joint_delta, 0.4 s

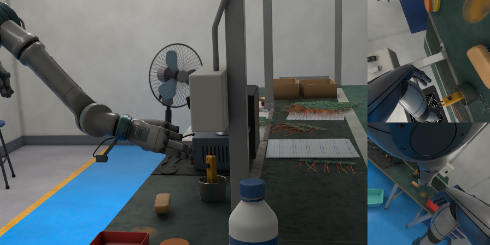R joints 155 15 60 110 115 45 -155, 416 120 328, 0 0 -100, 73 69 0, 93, tips 15 -10 122, 21 103 119, 4 105 123, -13 105 119, -28 101 98. L joints 121 -5 -23 86 -107 -35 94, 650 491 152, 0 91 -42, -100 0 -1, 60, tips 15 -10 122, 24 -85 123, 7 -85 123, -8 -31 78, -18 -33 70. Torso joints 749. Camera 1669 -294 492, -77 61 -21, 63 78 -5

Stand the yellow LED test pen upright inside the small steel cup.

done
